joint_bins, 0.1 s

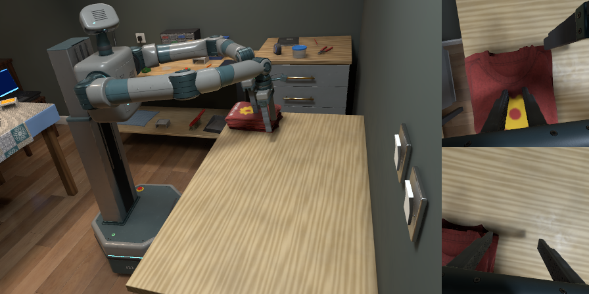R joints 97 12 -100 59 -86 81 -124, 790 -81 877, 14 -2 -99, -15 -99 0, 100. L joints 91 20 -87 82 -96 88 54, 715 69 877, 15 -2 -99, -15 -99 0, 30. Torso joints 589. Base. Camera 866 -1427 1572, -20 84 -51, 98 17 -10

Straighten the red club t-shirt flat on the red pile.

128 128 128 128 128 128 128 198 127 128 128 128 127 127 128 60 128 128 128 128
